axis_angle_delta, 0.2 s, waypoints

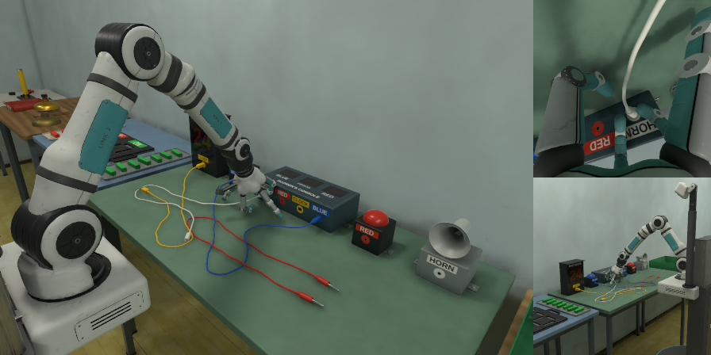R 665 108 25, 45 9 -89, 87 19 46, 44, tips 0 -31 133, 112 -37 130, 18 25 133, -19 21 129, -113 -37 129. Base. Camera -67 -647 582, 65 64 -41, 70 -71 2

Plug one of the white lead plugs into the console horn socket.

position: 0.4 -0.1 0.3; rotation: 0.01 0.80 0.59 1.1; gripper: 5.4; thumb: 0.0 0.0 0.0; index: 0.1 0.0 0.0; middle: 0.0 0.0 0.0; ring: -0.4 1.8 0.3; little: 0.0 0.0 0.0
base: 0.0 0.0 0.0
